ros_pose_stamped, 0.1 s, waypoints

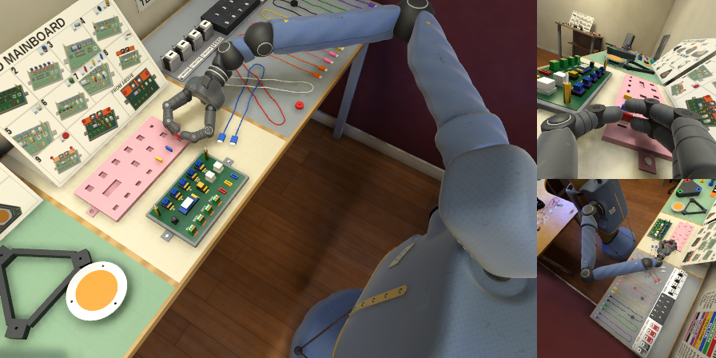R 769 -55 781, -6 96 -27, 96 13 26, 6, tips 0 -17 159, 15 6 159, -15 17 161. Base. Camera 233 352 1618, 27 -44 -85, -83 -56 3
pose: {position: {x: 0.7694, y: -0.0551, z: 0.7806}, orientation: {x: -0.463, y: -0.648, z: -0.470, w: 0.381}}
gripper: {position: 0.0062}
thumb: {thumb_x: 0.0000, thumb_y: -0.0173, thumb_z: 0.1588}
index: {index_x: 0.0152, index_y: 0.0062, index_z: 0.1589}
middle: {middle_x: -0.0152, middle_y: 0.0167, middle_z: 0.1609}
base: {forward: 0.0000, left: 0.0000, turn_left: 0.000}

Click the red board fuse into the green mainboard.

pose: {position: {x: 0.7695, y: -0.0554, z: 0.7764}, orientation: {x: -0.462, y: -0.648, z: -0.470, w: 0.382}}
gripper: {position: 0.0000}
thumb: {thumb_x: 0.0000, thumb_y: -0.0140, thumb_z: 0.1570}
index: {index_x: 0.0152, index_y: 0.0079, index_z: 0.1591}
middle: {middle_x: -0.0152, middle_y: 0.0111, middle_z: 0.1585}
